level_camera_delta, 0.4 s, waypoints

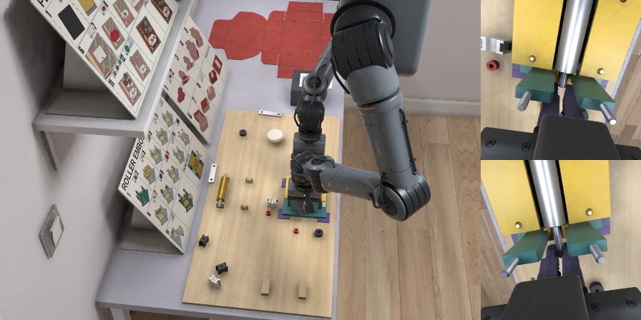R 162 1439 1391, -2 99 -14, -99 0 14, 9. L 139 1437 1229, 2 99 13, 99 0 -13, 9. Base. Camera 1498, -2 71 71, 100 3 0

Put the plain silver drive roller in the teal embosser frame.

R500500500500499500513 L500500500500500500513 B500500500
